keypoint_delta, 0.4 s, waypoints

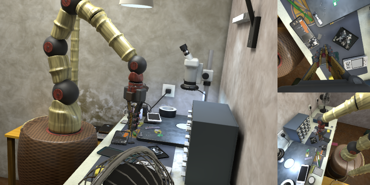R 2 416 1166, -1 100 0, 84 1 -54, 9. Camera 519, 2 22 98, 100 -8 0

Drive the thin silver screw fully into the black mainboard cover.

R508500510510501496495501506
